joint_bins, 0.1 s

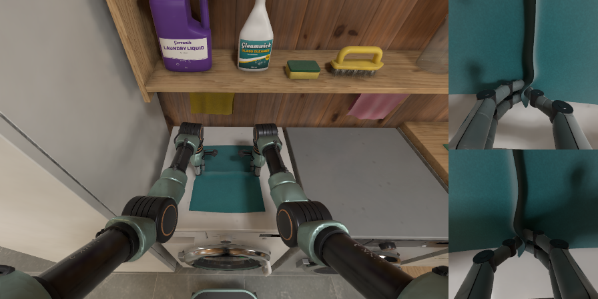R joints 37 -11 53 -7 -89 7, 602 -135 878, 1 2 -100, 100 -1 1, 0, tips 0 -9 146, 12 5 147, -12 6 146. L joints 39 -13 49 -9 -87 8, 606 104 878, 1 -2 -100, -100 1 -1, 0, tips 0 8 146, 12 -6 146, -12 -6 146. Torso joints 829. Base. Head 0 50. Camera 134 0 1585, 64 0 -77, 0 -100 0

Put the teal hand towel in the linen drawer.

126 129 135 131 124 127 0 128 128 128 128 128 128 128 128 128 126 128 135 130 124 127 0 128 128 128 128 128 128 128 128 128 128 128 128 128 128 128
